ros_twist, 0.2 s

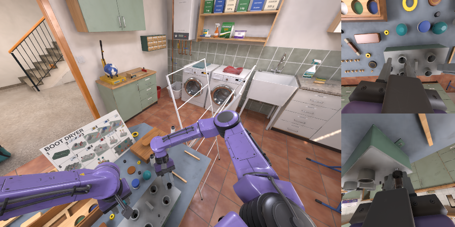R 360 -172 98, -61 7 -79, -11 -99 0, 25. L 362 40 179, 0 0 -100, 16 -99 0, 35. Base. Camera 126 -44 745, 69 -41 -59, -50 -86 0

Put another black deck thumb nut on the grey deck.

right_twist: {linear: {x: 0.001, y: -0.001, z: -0.020}, angular: {x: 0.00, y: 0.00, z: 0.00}}
right_gripper: {position: 0.001}
left_twist: {linear: {x: 0.000, y: 0.000, z: 0.000}, angular: {x: 0.00, y: 0.00, z: 0.00}}
left_gripper: {position: 0.035}
cmd_vel: {linear: {x: 0.000, y: 0.000}, angular: {z: 0.00}}
